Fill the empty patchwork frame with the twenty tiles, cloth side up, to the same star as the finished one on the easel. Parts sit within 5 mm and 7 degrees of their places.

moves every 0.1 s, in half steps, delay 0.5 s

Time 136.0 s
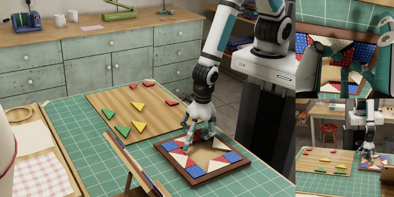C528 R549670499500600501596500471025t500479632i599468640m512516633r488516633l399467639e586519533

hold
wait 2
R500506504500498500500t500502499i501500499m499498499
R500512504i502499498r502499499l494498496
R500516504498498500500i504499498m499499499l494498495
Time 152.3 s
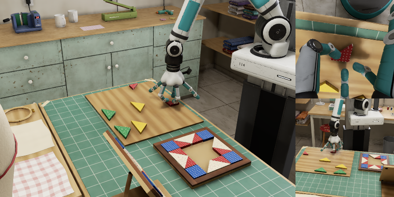C528 R528675573500600500470500405036t500474633i613463629m515521633r485521632l389464631e571519572

hold
Rt500502500m499499500r501499500
Rt500505500m497496500r503496500
Rt500505500
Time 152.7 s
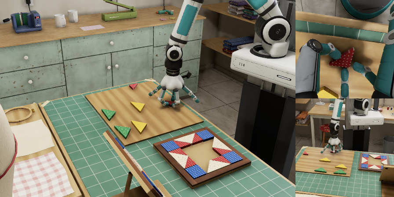C528 R528677573500600500470500405036t500474633i613463629m515521633r485521632l389464631e569521572

Rt500505500m497496500r503496500
Rt500504500m497496500r503496500
Rt500499500m497496500r500499500
Rt500501498i499501501m499499498r501499498l499500499
Rt500502498i496502504m499499498r501498498l502501502
R502498502i495502505r501499499l503501503
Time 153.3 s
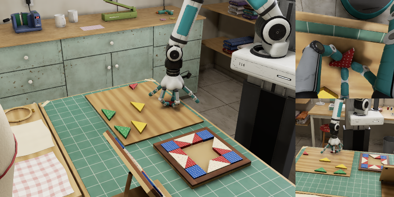C528 R528678573500600500470500405027t500479633i613463629m513518633r487518633l389464631e568521572

R502484502i494502505l503501503
R502468496500502500500i494502505
R510446478500510500500i496501503
R520436452500520500500i496501503l501500501
R531448424500536500500
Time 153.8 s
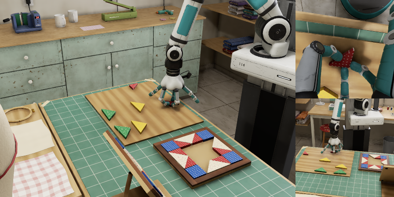C528 R528677573500600500470500405025t500479632i612464630m512516632r487517632l390464631e568521572

R541472402500550500500t500502499i497501502m499498499r502498499l502501501
R543490392498558500500i497501502
R541496390498562500500
R543500392498564498500
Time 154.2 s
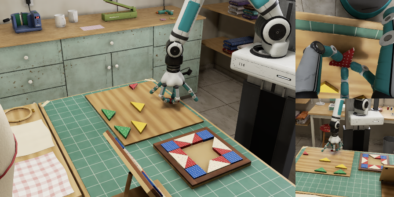C528 R529669570500600500465500406025t500479632i605466636m512517632r487517632l392465634e577514569

R543500392498564500500
R543500390498566500500
R543500390498566500500
R543500390498564500500
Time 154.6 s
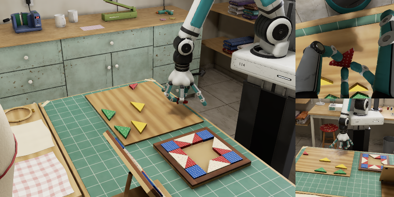C528 R538664549499600500433500426025t500479632i601467639m512516633r488517633l397467638e584511558

R543504392498564500500
R539514400496562498500
R535526412496558498500
R524528440498544500500
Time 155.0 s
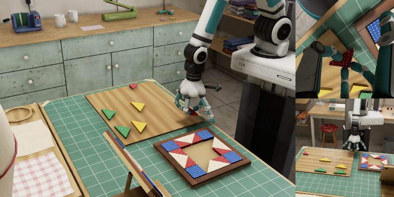C528 R547664525499600501406500465025t500479633i601467639m512516633r488517633l399467639e589511547

R514524466498528500500
R506514488
R500504498498504500500
hold
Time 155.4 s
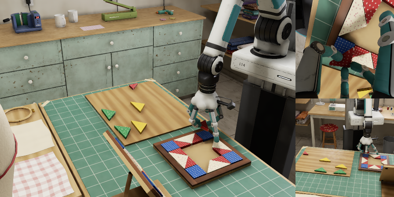C528 R555666503500600501401500511025t500479633i600467639m512516633r488517633l399467639e591515535

R500498502
R500500502
R500504502t500501499m499500499r501499499l495498496
R500510504i502499499l494498495
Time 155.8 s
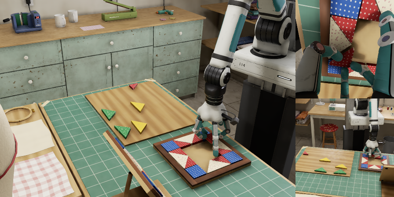C528 R558670496500600500404500528025t500479633i600467639m512516633r488517633l399467639e590517531

R500514504t500501500i503499498m499500500l494498495
R500514504i504499497l494498495
R502510504i504499497l494498495
R504506508i504499497r500499499l494498495
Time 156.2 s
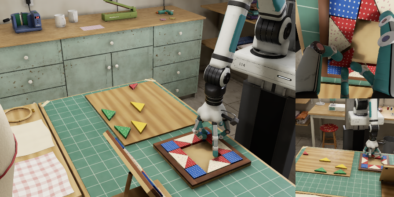C528 R558671496500600500404500529025t500479633i600467639m512516632r488517633l399467639e590518530

R504504510
R504504510i502499498
Ri502499498l497499497
hold
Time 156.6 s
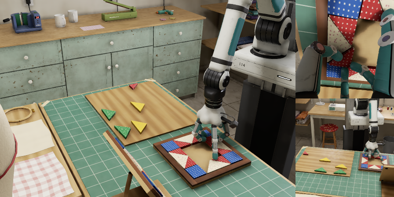C528 R558674496500600500404500529025t500479633i604466637m512517633r488517632l396466637e589519529

hold
hold
hold
R498498504
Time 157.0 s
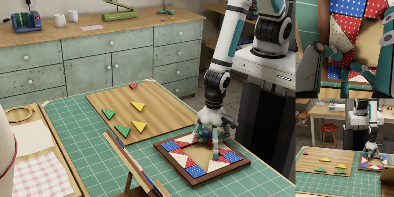C528 R559675497500600500404500529025t500479633i608465634m512517633r488516632l392465634e588520529

Ri501500499
hold
Rm500500499r501500500
hold
Rr500500501l497499497
Rt500500499m500499500r500499500l499500499
R500496502t500499500m500500501r500500499l499500500
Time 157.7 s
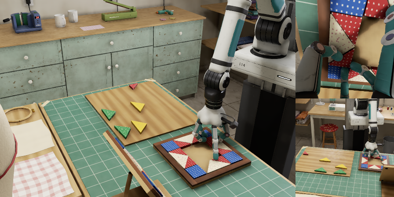C528 R559675498500600500404500529025t500479633i609465633m512517633r488516632l393466635e588520529

R500494502r499501499
R500490502t500498500m501501500
R500480504t500495500i502499499m503504500r497504501l496498497
R496466510i503499498l495498496
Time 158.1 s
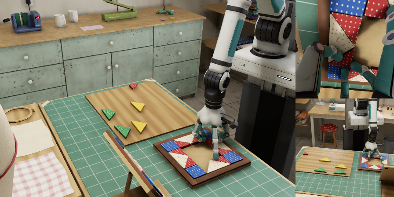C528 R559675497500600500404500529025t500480633i609465632m512517632r488517633l394466636e588520529

R478454538l496498496
R459452572i501499499l497499497
R439466598
R431486613r500501500
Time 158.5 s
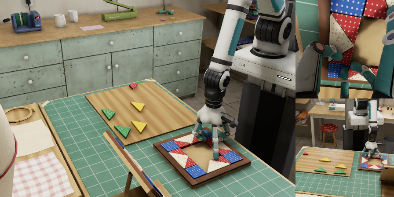C528 R559673497500600500404500529029t500477633i610465632m513518633r487518632l392465634e589518530

R429498617
R427498619
R427498619
R427500619502502500500
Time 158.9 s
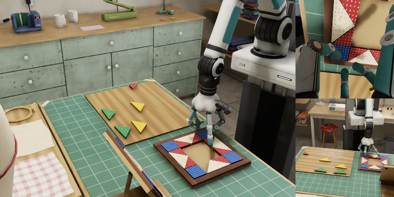C528 R550664510500600499404500529035t500474633i612463630m515521633r485520633l388464630e590513542

R429500619
R427500619
R427500617
R427500617
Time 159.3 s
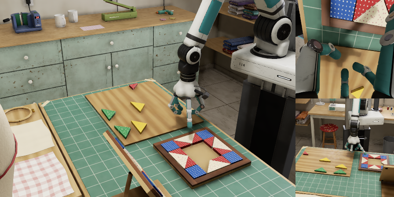C528 R537664532500600499404500529036t500474633i612463630m515521633r485521633l388463630e584512551

R427500617
R427500617
R429500617
R429498617
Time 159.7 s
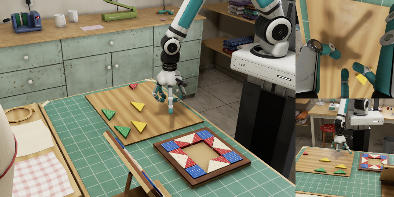C528 R519664560501600499404501529036t500474633i612463630m515521633r485521633l388463630e575516566

R429498617
R431500615
R435508609502502502500
R441516596
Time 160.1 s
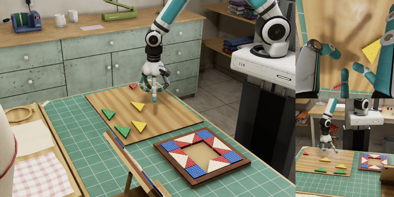C528 R504664585501600499404501529036t500474633i612463630m515521633r485521633l388463630e567522578

R459520568
R476518538
R492510514
hold
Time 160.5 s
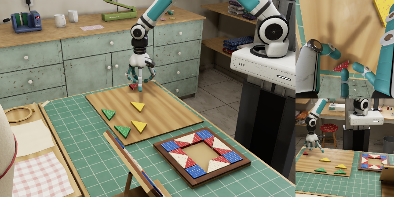C528 R488665609501600500405501530036t500474633i612463630m515521633r485521633l388463630e560533589

hold
R502498500500500500500
hold
R502508500
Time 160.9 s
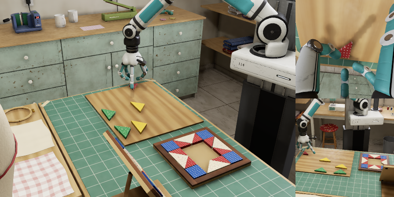C528 R482669619500600500405500530036t500474633i612463630m515521633r485521633l388463630e556540594

R504526498
R504536496
R502532498
R502522500
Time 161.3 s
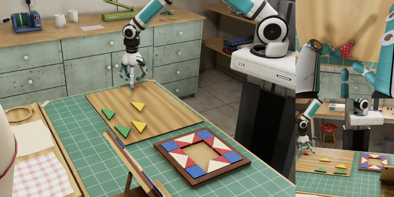C528 R482669620500600500405500530036t500474633i612463630m515521633r485521633l388463630e556541594

R502514500
hold
R502500500
R502498500
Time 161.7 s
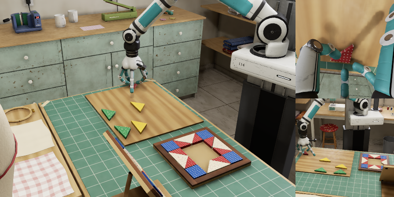C528 R482675619500600500405500530036t500474633i612463630m515521633r485521633l388463630e554544595

hold
hold
hold
hold
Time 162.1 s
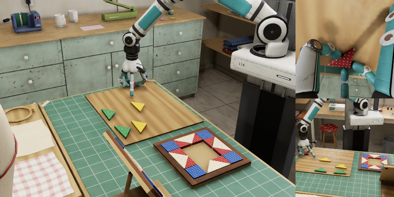C528 R482678619500600500405500530036t500474633i612463630m515521633r485521633l388463630e553546595

R504496498
hold
R504498498
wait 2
Rt500502500m499498500r501498500
Rt500505500m497495500r503495500
Rt500505500
Rt500505500m496495500r503495500
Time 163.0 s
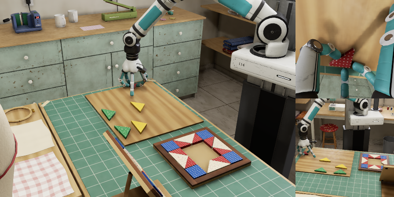C528 R482678619500600500405500530036t500474633i612463630m515521633r485521633l388463630e553545595

Rt500504500m496495500r503496500
Rt500500499m499499499r501499499
Rt500502497i498501502m498498497r502498497l504501503
Ri496502504l506502505
R502496500t500502499i495502504l506502505
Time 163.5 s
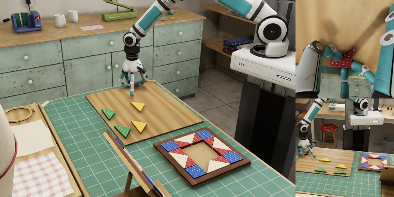C528 R482678619500600500405500530026t500479633i612463630m513517633r487517633l388463630e553546595

R502480500i496502504l505502504
R506462494i497501502l505502504
R516442468i496501503r501499499l505502504
R528432438
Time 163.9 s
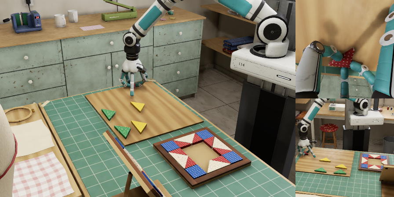C528 R482678619500600500405500530025t500479632i612463630m512516633r488516633l390464631e553545595

R541448406i496501503m499499499l503501502
R551476386
R553492376
R553496376
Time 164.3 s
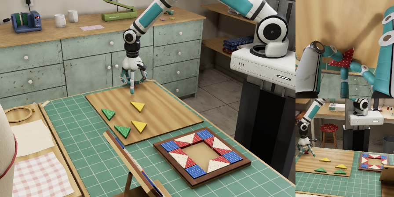C528 R483671616500600500405500530025t500479633i605466635m512516633r488516632l397467637e556540593

R555498376
R555500376498498500500
R555498376
R555498376
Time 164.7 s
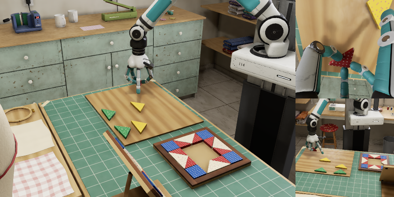C528 R493664593500600501405500530025t500479632i602467638m512516633r488516632l400468639e563528581

R555498376
R555498376
R553498376
R553498378
